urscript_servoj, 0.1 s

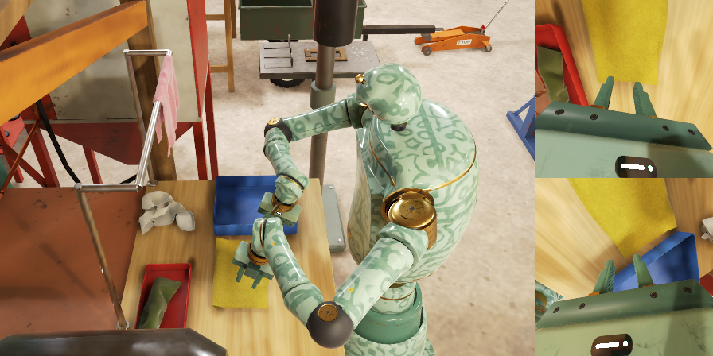R joints 76 8 -83 112 109 -138 77, 389 14 89, 28 -7 -96, 91 -29 29, 33. L joints 85 53 -88 123 94 -94 -7, 451 196 89, 27 -7 -96, -92 29 -28, 35. Torso joints 331. Base. Camera 403 1072 1235, 0 -75 -66, -100 1 0
servoj([1.3312, 0.1357, -1.4488, 1.9581, 1.8948, -2.4113, 1.3502]) # right
rq_move(179) # right
servoj([1.4776, 0.9221, -1.5301, 2.1524, 1.6445, -1.6436, -0.1183]) # left
rq_move(175) # left
set_torso([0.331])
set_base([0.000, 0.000, 0.0000])

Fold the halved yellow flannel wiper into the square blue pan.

servoj([1.3724, 0.1080, -1.4680, 1.9028, 1.9517, -2.3717, 1.4600]) # right
servoj([1.4818, 0.8717, -1.5093, 2.0441, 1.7079, -1.6326, -0.3221]) # left
rq_move(170) # left
set_base([0.000, 0.000, 0.0001])
